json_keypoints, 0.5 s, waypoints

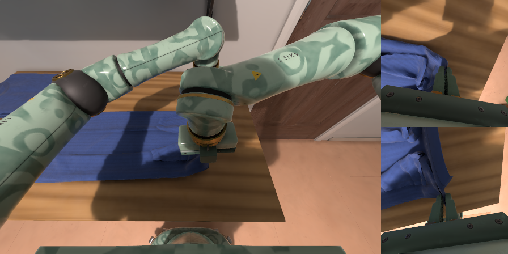R 356 -44 869, 1 -11 -99, 1 -99 11, 7. L 575 -55 867, 12 -9 -99, -1 -100 9, 3. Base. Head 0 54. Camera 209 0 1211, 58 0 -81, 0 -100 0
{"right": {"points": [354.6, -31.3, 988.5, 355.6, -30.8, 867.8, 355.8, -57.3, 870.6]}, "left": {"points": [560.7, -43.9, 985.2, 574.6, -66.7, 867.7, 574.8, -43.6, 865.5]}, "base": [0.0, 0.0, 0.000], "head": [-0.001, 0.948]}

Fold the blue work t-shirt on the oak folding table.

{"right": {"points": [353.9, 15.1, 1037.3, 354.8, -1.1, 917.7, 355.0, -27.3, 924.3]}, "left": {"points": [563.5, 0.5, 1035.6, 574.5, -36.2, 921.4, 574.8, -16.5, 916.9]}, "base": [0.0, 0.1, 0.000], "head": [-0.001, 0.946]}
